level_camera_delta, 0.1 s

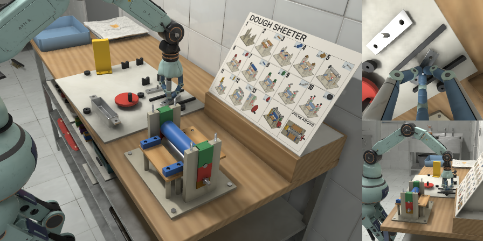R -26 623 1097, 0 100 0, 80 0 -61, 4, tips 0 -10 147, 9 5 147, -9 5 147. Base. Camera 660, 1 56 83, 100 -2 0

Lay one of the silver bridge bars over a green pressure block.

R500500500500500500496t500513492i485491489m516491489
